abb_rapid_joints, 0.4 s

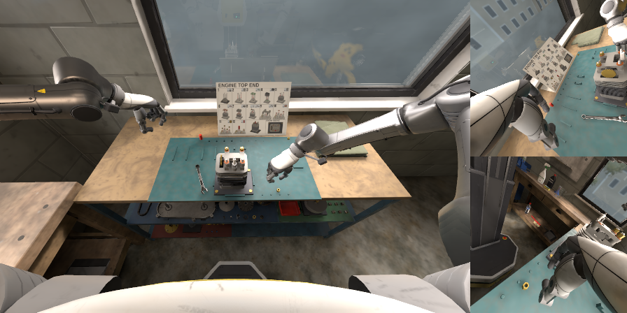R joints 85 59 -127 99 -19 36 65, 490 -181 79, -5 2 -100, -33 94 4, 12, tips 16 31 122, 18 71 124, 7 47 81, -11 43 72. L joints 85 89 -90 129 77 -40 31, 581 286 297, 0 0 -100, -81 58 0, 13, tips 16 -30 123, 18 -72 124, 7 -47 80, -11 -44 71. Torso joints 825. Base. Head 0 50. Camera 133 0 669, 64 0 -77, 0 -100 0
T_ROB_R: MoveAbsJ [85.2,58.8,-127.2,98.7,-18.8,35.5,65.0], vmax, fine, tool0;
T_ROB_R: g_MoveTo 12.3;
T_ROB_R: Set_thumb [16.4,30.6,122.4];
T_ROB_R: Set_index [18.2,70.9,123.8];
T_ROB_R: Set_middle [6.6,47.3,80.6];
T_ROB_R: Set_ring [-11.1,43.3,71.6];
T_ROB_L: MoveAbsJ [85.1,89.4,-89.6,129.3,76.8,-39.5,31.1], vmax, fine, tool0;
T_ROB_L: g_MoveTo 13.5;
T_ROB_L: Set_thumb [16.2,-29.6,122.6];
T_ROB_L: Set_index [17.9,-71.8,124.0];
T_ROB_L: Set_middle [7.1,-46.8,79.6];
T_ROB_L: Set_ring [-10.9,-43.6,71.2];
Set_torso [824.8];
Set_base [0.0,0.0,0.0];
Set_head [-0.1,50.0];

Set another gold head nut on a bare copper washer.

T_ROB_R: MoveAbsJ [83.0,53.2,-127.8,89.4,-23.0,47.9,54.6], vmax, fine, tool0;
T_ROB_R: g_MoveTo 12.4;
T_ROB_R: Set_thumb [16.7,30.4,122.4];
T_ROB_R: Set_index [18.2,70.9,123.7];
T_ROB_R: Set_middle [6.4,47.4,80.6];
T_ROB_R: Set_ring [-11.1,43.3,71.7];
T_ROB_L: MoveAbsJ [85.1,89.5,-89.6,129.4,76.8,-39.5,31.1], vmax, fine, tool0;
T_ROB_L: g_MoveTo 12.9;
T_ROB_L: Set_thumb [16.3,-29.5,122.6];
T_ROB_L: Set_index [17.9,-71.5,123.9];
T_ROB_L: Set_middle [7.1,-46.8,79.7];
